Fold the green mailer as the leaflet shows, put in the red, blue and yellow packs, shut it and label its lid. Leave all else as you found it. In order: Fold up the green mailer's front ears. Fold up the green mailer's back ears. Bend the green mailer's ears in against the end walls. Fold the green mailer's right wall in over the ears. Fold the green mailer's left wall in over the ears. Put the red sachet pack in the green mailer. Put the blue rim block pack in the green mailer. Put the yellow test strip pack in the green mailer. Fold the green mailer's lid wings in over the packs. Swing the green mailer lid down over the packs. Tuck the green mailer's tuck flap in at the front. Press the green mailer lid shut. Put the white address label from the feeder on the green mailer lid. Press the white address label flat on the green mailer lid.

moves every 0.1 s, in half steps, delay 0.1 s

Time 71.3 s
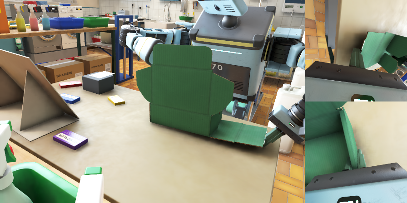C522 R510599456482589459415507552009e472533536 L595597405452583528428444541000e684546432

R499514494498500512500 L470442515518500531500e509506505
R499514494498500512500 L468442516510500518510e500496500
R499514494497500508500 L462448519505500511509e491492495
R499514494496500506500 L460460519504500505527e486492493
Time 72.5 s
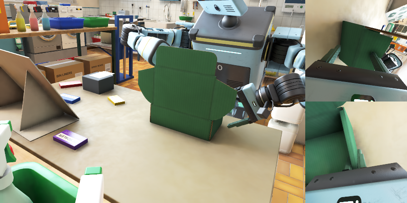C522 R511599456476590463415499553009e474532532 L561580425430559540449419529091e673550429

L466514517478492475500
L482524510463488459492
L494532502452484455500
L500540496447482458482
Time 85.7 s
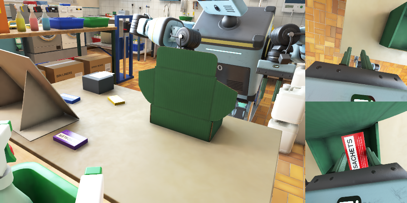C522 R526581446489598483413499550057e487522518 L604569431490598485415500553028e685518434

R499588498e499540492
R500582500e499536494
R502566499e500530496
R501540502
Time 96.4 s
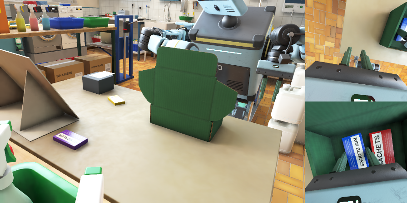C522 R541600435479591465413500550055e498533506 L604569431491598486415500553028e685518434

R500504500
hold
hold
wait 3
R500468500
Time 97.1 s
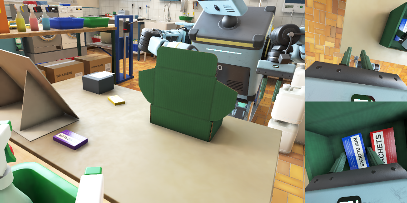C522 R541600435479591465413499550065e498533506 L604569431491598485415500553028e685518434

R500434500e498460505
R500404500e496444511
R495388504500498500497e495438513
R474394516502490499500e474446531
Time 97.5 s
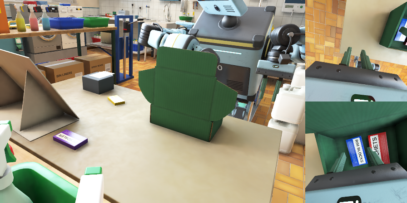C522 R541588435479591465413500550065e498526507 L604569431491598486415500553028e685518434

R448416531504478500500e450458550
R421456549504468500500
R404492561507462501500
R395510565509458500500
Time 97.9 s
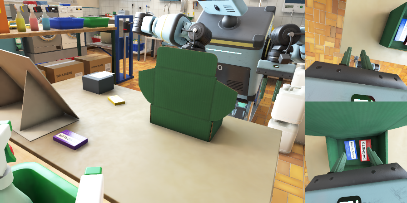C522 R528570443486592464406498533062e483519523 L604569431490598486415499553028e686518434

R397510564509456500500e424520601
R397510564507456501500e437516601
R396510567507458501500e446522602
R394510568509458500500e458524599
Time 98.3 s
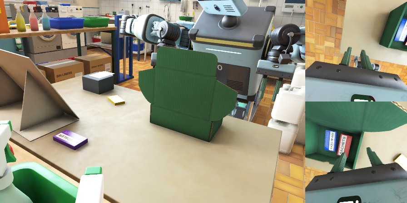C522 R506572459497594467400497501062e468524546 L604569431490598486415499553028e686518434

R395508565509456500500e466520589
R395510565507456501500e476520585
R395508565507456501500e482518580
R394508568508456503500e488516568
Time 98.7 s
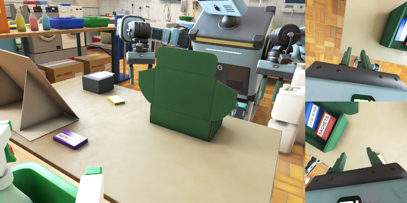C522 R483574474506596474405498469062e463528565 L604569431490598486415500553028e686518434

R397508564508458503500e493514555
R415508554507464501500e496510537
R437506540505472502500e499506522
R466504521e499502513
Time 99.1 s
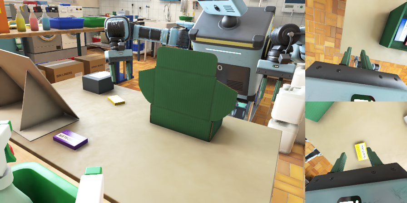C522 R465576487512597481416500445062e462530573 L603568431490598485415500553028e686518434

R489500505501496502500
hold
hold
R500500500500500500500
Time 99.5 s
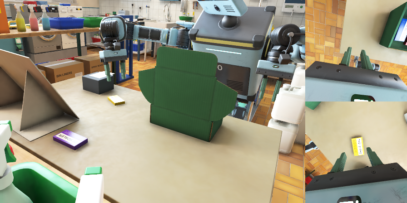C522 R460576490512598483420500440062e462530575 L604569431491598486415500553028e685518434

hold
R500504500
R497520499500502500500
R497542499500506500500
R495568498500508500500
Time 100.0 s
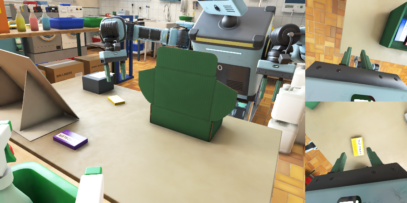C522 R460579490512598483420500441062e462532575 L604569431490598485415500553028e685518434

R495582498500508500500
R497574499500508500500
R499558498500504500497
R501544497e500506496
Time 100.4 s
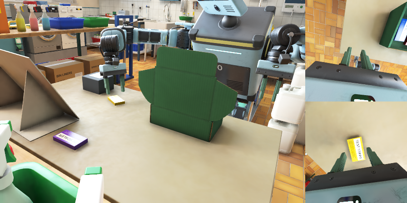C522 R459594489511598483417500445062e462537575 L604569431491598486415500553028e685518434

R501536497
R499520498500500500497
R500508500
R500500500500500500497
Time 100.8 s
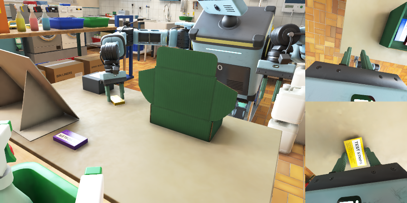C522 R459601489511598483416500445056e462538574 L604569431491598485415500553028e685518434

hold
R500498500500500500497
hold
R500500500500500500497
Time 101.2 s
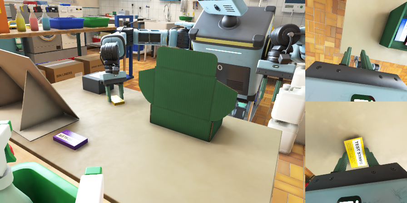C522 R459601489511598483416500445050e462538574 L604569431491598486415500553028e685518434

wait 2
R500496500
R499468503
R497434503
R498400505
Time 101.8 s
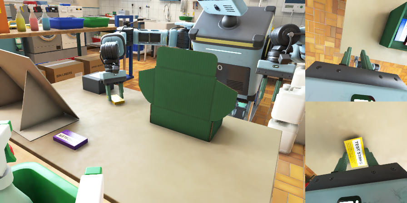C522 R459596489511598483416500445049e462536575 L603569431491598486415500553028e685518434

R505386502500504500500
R535402480500518500500e502460484
R571432458500530500500
R595464442502540499500
